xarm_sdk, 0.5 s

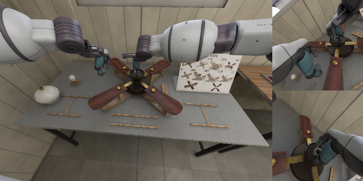R 771 99 193, 0 2 -100, 97 26 0, 26, tips 20 35 153, 34 80 154, 9 83 154. L 640 262 274, 0 0 -100, -100 3 0, 16, tips 24 -32 133, 26 -83 135, 9 -54 93. Base. Camera 217 12 618, 66 11 -75, 16 -99 0
right.set_servo_cartesian([770.6, 99.1, 192.8, 179.8, -1.1, 105.0])
right.set_gripper_position(189)
right.move_thumb(20.3, 34.8, 152.5)
right.move_index(34.2, 80.4, 154.1)
right.move_middle(9.0, 82.9, 154.5)
left.set_servo_cartesian([639.8, 262.2, 274.4, -179.9, 0.2, -91.5])
left.set_gripper_position(114)
left.move_thumb(24.4, -32.5, 133.3)
left.move_index(26.1, -83.4, 134.9)
left.move_middle(8.8, -54.4, 92.8)
base.move(0.0, 0.0, 0.0)

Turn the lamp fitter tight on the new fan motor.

right.set_servo_cartesian([771.5, 102.8, 192.7, 180.6, -0.7, 49.0])
right.set_gripper_position(85)
right.move_thumb(25.2, 59.7, 144.5)
right.move_index(32.1, 68.3, 150.8)
right.move_middle(8.3, 69.6, 149.8)
left.set_servo_cartesian([639.6, 262.6, 274.5, -179.9, 0.2, -91.5])
left.set_gripper_position(113)
left.move_thumb(24.5, -32.3, 133.2)
left.move_index(25.8, -82.6, 135.0)
left.move_middle(8.9, -54.4, 92.9)
base.move(-0.1, 0.0, 0.0)
